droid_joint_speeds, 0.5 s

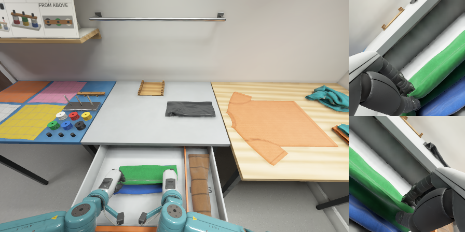R joints 24 10 -75 104 -36 -85 76, 386 22 693, 27 0 -96, 96 -1 27, 0, tips 16 42 122, 21 57 124, 4 58 124. L joints 26 58 -75 126 -28 -65 94, 386 223 692, 27 -1 -96, -96 0 -27, 0, tips 15 -37 125, 21 -51 126, 4 -51 126. Torso joints 236. Base. Head 0 45. Camera 180 0 1292, 71 0 -71, 0 -100 0

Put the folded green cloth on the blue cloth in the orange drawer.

[-0.04, 0.00, -0.01, -0.02, -0.02, 0.01, 0.03, 1.00, 0.000, 0.000, 0.000, 0.000, 0.000, 0.000, 0.000, 0.000, 0.000, -0.04, -0.01, -0.01, -0.02, -0.03, 0.01, 0.02, 1.00, 0.000, 0.000, 0.000, 0.000, 0.000, 0.000, 0.000, 0.000, 0.000, 0.000, 0.000, 0.000, 0.000, 0.00, 0.00]
